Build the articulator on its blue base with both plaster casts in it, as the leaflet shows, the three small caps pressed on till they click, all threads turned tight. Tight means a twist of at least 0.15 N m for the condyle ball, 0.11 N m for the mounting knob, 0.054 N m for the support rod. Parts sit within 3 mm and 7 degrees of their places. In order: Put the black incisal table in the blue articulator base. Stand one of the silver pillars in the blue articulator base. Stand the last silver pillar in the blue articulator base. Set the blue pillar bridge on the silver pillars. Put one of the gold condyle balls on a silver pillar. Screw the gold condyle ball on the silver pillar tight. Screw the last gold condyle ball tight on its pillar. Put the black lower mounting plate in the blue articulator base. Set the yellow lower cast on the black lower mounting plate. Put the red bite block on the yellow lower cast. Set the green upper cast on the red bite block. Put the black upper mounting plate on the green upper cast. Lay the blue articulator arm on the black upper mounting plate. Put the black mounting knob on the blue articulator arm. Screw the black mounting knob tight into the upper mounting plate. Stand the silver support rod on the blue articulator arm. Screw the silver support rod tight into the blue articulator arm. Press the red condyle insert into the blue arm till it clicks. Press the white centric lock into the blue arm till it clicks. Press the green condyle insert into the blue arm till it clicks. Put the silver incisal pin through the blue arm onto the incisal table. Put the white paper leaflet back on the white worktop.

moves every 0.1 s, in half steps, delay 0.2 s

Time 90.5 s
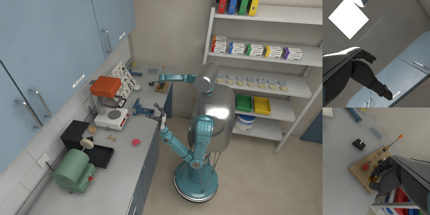C543 R499808651500600500498500600015t514532623i524563625m506561624e574759625 L485712469419447526446584504096t515512623i521394624m504394625e561802436

R475504418498434501500t504517494i498488496
R473498406500418500500t504519494i498487496m500493497
R475492399500408500500t504521492i497486495m500492496
R479486404498406501500t504524491i497484495m500491496
R482482415498412501500t504525490i497483494m499490496
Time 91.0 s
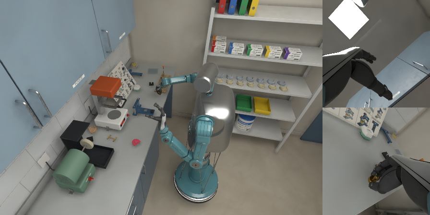C543 R493808628501600501436500577015t515532623i524563625m506561624e580758628 L485712469419447526446584504096t515512623i521394624m504394625e561802436

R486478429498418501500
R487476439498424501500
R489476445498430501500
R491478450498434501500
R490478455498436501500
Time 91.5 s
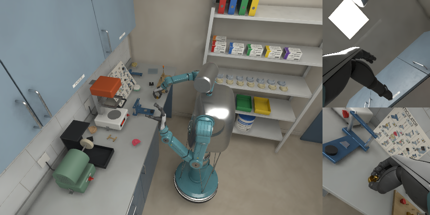C543 R490803609500600501401500512014t515532623i524563626m505560624e583753630 L485712469419447526446584504096t515512623i521394624m504394625e561802436

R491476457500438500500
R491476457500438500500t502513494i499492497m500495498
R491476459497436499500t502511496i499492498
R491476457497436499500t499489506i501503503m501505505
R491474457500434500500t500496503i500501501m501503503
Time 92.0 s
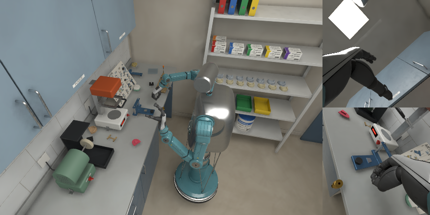C543 R488796596500600500411500455000t516548619i523555623m505552621e577752629 L485712469419447526446584504096t515512623i521394624m504394625e561802436

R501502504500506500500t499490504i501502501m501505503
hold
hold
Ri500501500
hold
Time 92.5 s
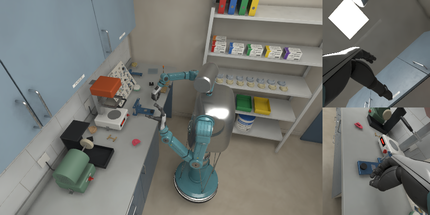C543 R488795594500600500416500446005t515537624i524557625m506558625e575752629 L485712469419447526446584504096t515512623i521394624m504394625e561802436

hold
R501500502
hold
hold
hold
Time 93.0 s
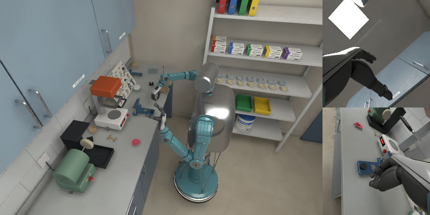C543 R488795595500600500416500446006t515536624i524558625m506558625e575753629 L485712469419447526446584504096t515512623i521394624m504394625e561802436

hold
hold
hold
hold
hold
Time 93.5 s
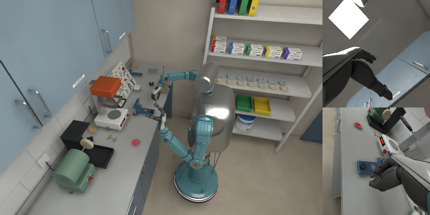C543 R488795595500600500416500446006t515536624i524558625m506558625e575753629 L485712469419447526446584504096t515512623i521394624m504394625e561802436

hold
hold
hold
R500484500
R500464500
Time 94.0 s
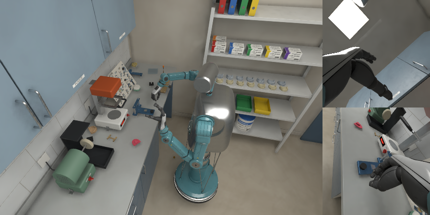C543 R488795595500600500416500446006t515536624i524558625m506558625e575753629 L485712469419447526446584504096t515512623i521394624m504394625e561802436

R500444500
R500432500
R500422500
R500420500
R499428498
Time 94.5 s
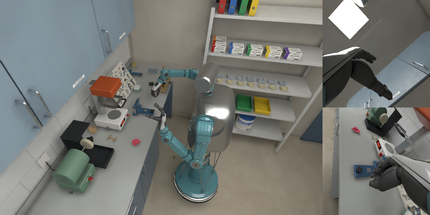C543 R488780595500600500416500446006t515536624i524558625m506558625e573748630 L485712469419447526446584504096t515512623i521394624m504394625e561802436

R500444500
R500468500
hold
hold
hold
